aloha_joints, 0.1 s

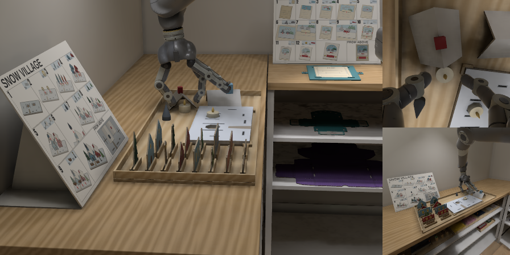R joints -6 69 -46 69 -114 -78 -23, 672 -220 53, -14 -1 -99, -99 -7 14, 50, tips 0 -38 176, 30 125 156, 0 35 178, -30 125 156. Torso joints 798. Base. Camera 524 1552 531, 7 -95 -31, -100 -7 -2
[-0.102, 1.208, -0.798, 1.207, -1.997, -1.367, -0.407, 0.33, 0.000, -0.038, 0.176, 0.030, 0.125, 0.156, 0.000, 0.035, 0.178, -0.030, 0.125, 0.156, 0.798, 0.000, 0.000, 0.000]

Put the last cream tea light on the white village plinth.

[-0.100, 1.225, -0.794, 1.206, -1.993, -1.349, -0.418, 0.33, 0.000, -0.038, 0.176, 0.030, 0.125, 0.157, 0.000, 0.035, 0.178, -0.030, 0.125, 0.157, 0.798, 0.000, 0.000, 0.000]
